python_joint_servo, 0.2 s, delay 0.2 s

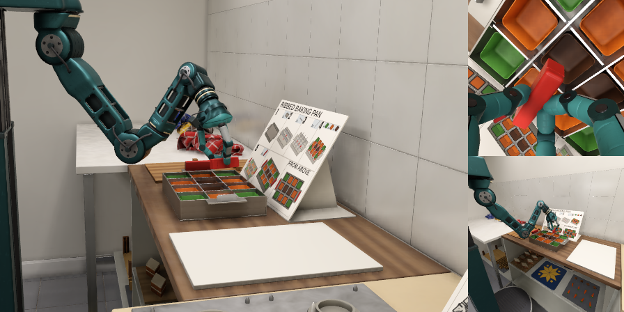R joints 23 31 117 -32 -105 -144, 490 -232 130, 21 -9 -97, -23 96 -13, 8, tips 0 -25 153, 5 3 146, -5 3 147. Torso joints 644. Base. Camera 126 -1601 424, 27 94 -20, 96 -27 2
arm.servo_j([0.395, 0.538, 2.041, -0.562, -1.840, -2.515])
arm.gripper.move(0.008)
arm.move_thumb(0.000, -0.025, 0.153)
arm.move_index(0.005, 0.003, 0.146)
arm.move_middle(-0.005, 0.003, 0.147)
torso.move(0.644)
base.move(0.000, 0.000, 0.000)

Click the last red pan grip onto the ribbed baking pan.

arm.servo_j([0.644, 0.630, 1.786, -0.478, -1.751, -2.428])
arm.gripper.move(0.047)
arm.move_thumb(0.000, 0.025, 0.116)
arm.move_index(-0.031, -0.018, 0.104)
arm.move_middle(0.031, -0.018, 0.103)
